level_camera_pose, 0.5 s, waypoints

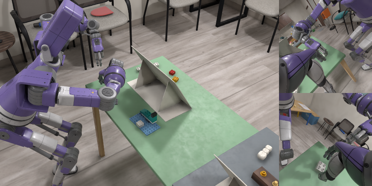R -219 1151 1430, 0 100 0, -68 0 74, 51, tips 15 13 124, 23 80 126, 7 80 125, -10 40 66. L -281 1081 1604, 0 100 0, -30 0 95, 96, tips 15 12 123, 24 -102 126, 6 -106 125, -10 -40 66. Base. Camera 1913, 0 65 76, 100 1 0
R445788608500600500432500574051t500500500i500500500m500500500r500500500 L430770651500600500470500595096t500500500i500500500m500500500r500500500 B500500500

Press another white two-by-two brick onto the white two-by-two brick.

R445793607500600500432500574033t500509500i500489500m500492500r500500499 Li500496498m499499500
